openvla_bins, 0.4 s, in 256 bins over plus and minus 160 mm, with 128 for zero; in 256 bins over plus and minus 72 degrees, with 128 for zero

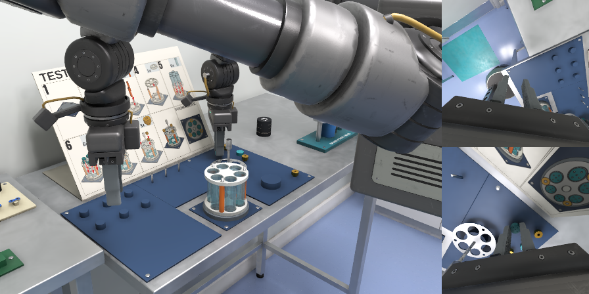R -5 5 1152, -1 91 42, -14 -41 90, 19. L -167 70 678, -1 91 41, -14 -41 90, 29. Base. Camera 492, 1 -91 -42

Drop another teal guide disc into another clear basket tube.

130 92 90 128 128 128 36 128 128 128 128 128 128 66 128 128 128
